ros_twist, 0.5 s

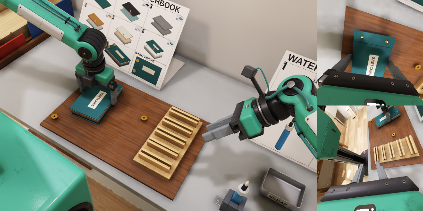R 465 -223 215, -39 62 -68, 91 15 -39, 36. L 505 182 43, 1 0 -100, 18 -98 0, 110. Base. Camera 44 -311 771, 57 32 -76, 56 -83 7

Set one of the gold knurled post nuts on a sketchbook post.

right_twist: {linear: {x: 0.000, y: 0.000, z: 0.000}, angular: {x: 0.00, y: 0.00, z: 0.00}}
right_gripper: {position: 0.036}
left_twist: {linear: {x: 0.000, y: -0.001, z: 0.020}, angular: {x: 0.00, y: 0.00, z: 0.00}}
left_gripper: {position: 0.110}
cmd_vel: {linear: {x: 0.000, y: 0.000}, angular: {z: 0.000}}
